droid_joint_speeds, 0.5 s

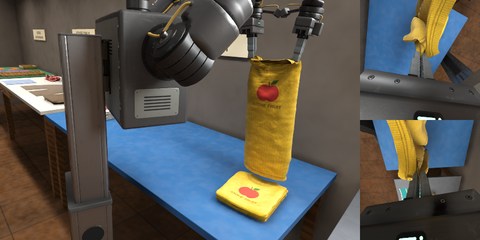R joints 142 13 -132 87 -58 56 -135, 539 -150 513, -5 11 -99, 89 46 1, 4. L joints 137 1 -104 91 -68 42 123, 469 -17 513, 7 -10 -99, -89 -46 -1, 4. Torso joints 835. Base. Camera -169 -730 544, 43 85 -30, 90 -44 5

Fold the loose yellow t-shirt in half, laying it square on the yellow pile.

[0.01, 0.34, 0.18, 0.57, 0.09, -0.42, 0.28, 0.94, -0.05, -0.06, 0.17, 0.33, 0.01, -0.27, 0.41, 1.00, 0.000, 0.000, 0.000, 0.000]
